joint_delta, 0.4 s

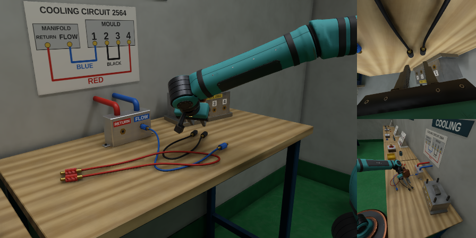R joints -9 -3 116 -51 78 111, 607 -84 68, 8 -76 -65, 100 10 1, 34. Camera 238 853 383, 41 -86 -29, -90 -43 -2

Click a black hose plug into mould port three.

R506503499512531522500
